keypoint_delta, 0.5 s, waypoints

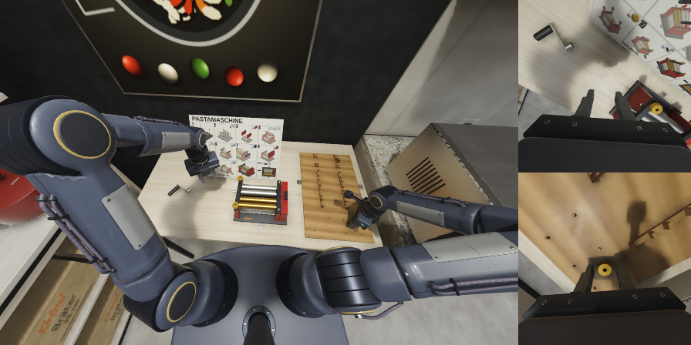R 401 721 250, 0 100 0, 56 0 83, 39. L -206 591 387, 0 100 0, 91 0 42, 38. Base. Head -3 55. Camera 1596, 0 82 57, 100 0 0

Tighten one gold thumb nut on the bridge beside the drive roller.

R500499500522500532478500467 L575498511488500519514501483 B500500500 E500500
